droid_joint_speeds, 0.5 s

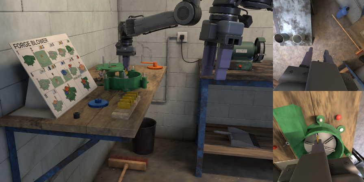R joints 2 -3 52 84 27 -83 41, 263 -546 925, 0 0 -100, -87 50 0, 2. L joints -34 7 -7 134 11 -93 4, 260 243 1072, 12 1 -99, 9 -100 0, 39. Torso joints 702. Base. Camera 631 791 1217, -29 -91 -29, -95 30 0

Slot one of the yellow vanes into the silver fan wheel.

[0.02, 0.00, 0.03, -0.06, -0.02, 0.06, -0.01, 1.00, 0.00, 0.00, 0.00, 0.00, 0.00, 0.00, 0.00, 0.58, 0.000, 0.000, 0.000, 0.000]
